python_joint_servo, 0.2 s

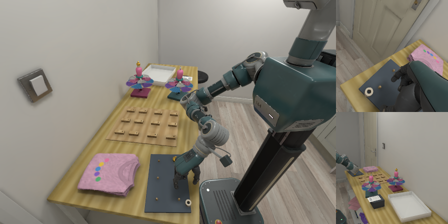R joints 49 13 -77 116 18 -92 81, 416 152 83, -3 18 -98, 99 16 0, 36, tips 15 12 125, 15 82 126, 6 44 74, -10 40 66, -22 39 59. Torso joints 705. Base. Camera 526 435 634, -10 -79 -60, -99 11 2
arm.servo_j([0.855, 0.228, -1.348, 2.024, 0.317, -1.603, 1.411])
arm.gripper.move(0.036)
arm.move_thumb(0.015, 0.012, 0.125)
arm.move_index(0.015, 0.082, 0.126)
arm.move_middle(0.006, 0.044, 0.074)
arm.move_ring(-0.010, 0.040, 0.066)
arm.move_little(-0.022, 0.039, 0.059)
torso.move(0.705)
base.move(0.000, 0.000, 0.000)

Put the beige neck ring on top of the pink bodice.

arm.servo_j([0.838, 0.170, -1.375, 1.954, 0.279, -1.578, 1.424])
arm.gripper.move(0.037)
arm.move_index(0.015, 0.083, 0.126)
arm.move_little(-0.021, 0.039, 0.058)
